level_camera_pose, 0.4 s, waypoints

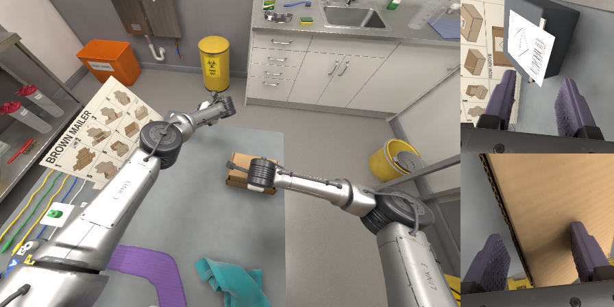R 98 593 220, 6 96 27, 21 -28 94, 66. L -158 575 512, -80 57 17, 56 82 -12, 44. Base. Camera 693, 0 87 49, 100 0 0
R525648305506596527521472594066 L460644378420557517556582488044 B500500500

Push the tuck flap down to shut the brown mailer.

R524654303503599514522486597065
